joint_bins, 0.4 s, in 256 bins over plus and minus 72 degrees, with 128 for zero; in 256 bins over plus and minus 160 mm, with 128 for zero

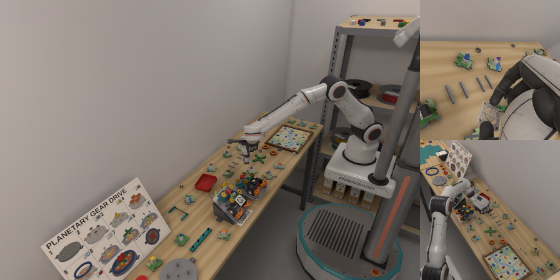R joints -49 36 82 -64 88 92, 571 376 88, 2 0 -100, 60 -80 1, 19, tips 24 38 155, 24 93 157, 9 64 89, -14 61 80, -31 59 72. Torso joints 504. Base. Camera -60 1421 1004, 54 -65 -54, -80 -60 -8

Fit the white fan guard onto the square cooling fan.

113 114 144 130 102 116 7 128 128 128 128 128 128 128 128 128 128 128 128 128 128 128 128 128 128 128
